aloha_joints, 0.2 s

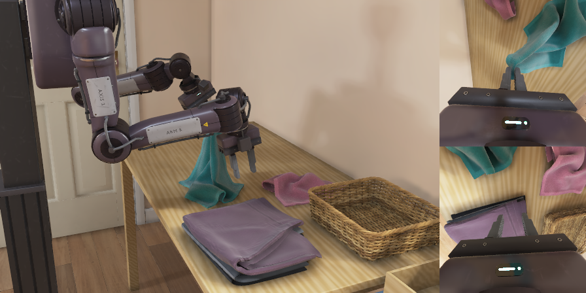R joints 3 -8 11 104 -67 -97 -35, 466 -187 143, 21 0 -98, 98 0 21, 40. L joints 6 21 -40 119 24 -89 -63, 474 97 216, 49 1 -87, -87 -10 -48, 7. Torso joints 853. Base. Camera -56 -1254 623, 36 87 -33, 92 -38 1
[0.112, 0.363, -0.700, 2.077, 0.416, -1.552, -1.108, 0.07, 0.050, -0.140, 0.195, 1.807, -1.178, -1.686, -0.612, 0.36, 0.853, 0.000, 0.000, 0.000]

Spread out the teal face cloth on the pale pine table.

[0.119, 0.419, -0.692, 2.151, 0.409, -1.546, -1.104, 0.05, 0.050, -0.139, 0.194, 1.807, -1.178, -1.686, -0.611, 0.36, 0.853, 0.000, 0.000, 0.000]
